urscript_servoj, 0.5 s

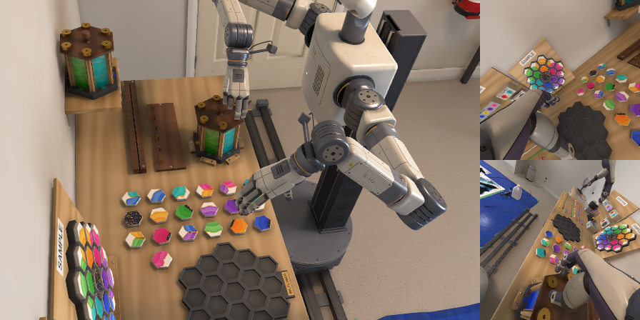R joints 104 27 -90 118 97 -53 12, 388 65 187, 0 0 -100, 15 99 0, 35, tips 15 22 124, 24 72 126, 6 72 126, -10 40 66, -21 39 59. L joints 86 93 -50 105 92 -89 13, 430 499 307, 0 0 -100, -100 0 0, 96, tips 15 12 123, 21 -106 124, 4 -106 125, -13 -107 122, -28 -104 102. Torso joints 624. Base. Camera 723 1140 1197, -22 -64 -74, -97 21 11
servoj([1.8179, 0.4694, -1.5764, 2.0579, 1.6935, -0.9287, 0.2053]) # right
rq_move(163) # right
set_thumb([0.015, 0.022, 0.124]) # right
set_index([0.024, 0.072, 0.126]) # right
set_middle([0.006, 0.072, 0.126]) # right
set_ring([-0.010, 0.040, 0.066]) # right
set_little([-0.021, 0.039, 0.059]) # right
servoj([1.5078, 1.6224, -0.8750, 1.8346, 1.5998, -1.5508, 0.2234]) # left
rq_move(0) # left
set_thumb([0.015, 0.012, 0.123]) # left
set_index([0.021, -0.106, 0.124]) # left
set_middle([0.004, -0.106, 0.125]) # left
set_ring([-0.013, -0.107, 0.122]) # left
set_little([-0.028, -0.104, 0.102]) # left
set_torso([0.624])
set_base([0.000, 0.000, 0.0000])

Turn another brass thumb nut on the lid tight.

servoj([1.7711, 0.4534, -1.6116, 2.0453, 1.6771, -0.8886, 0.1253]) # right
rq_move(162) # right
servoj([1.5061, 1.6256, -0.8773, 1.8361, 1.6016, -1.5459, 0.2230]) # left
set_torso([0.625])
set_base([0.000, 0.000, 0.0002])
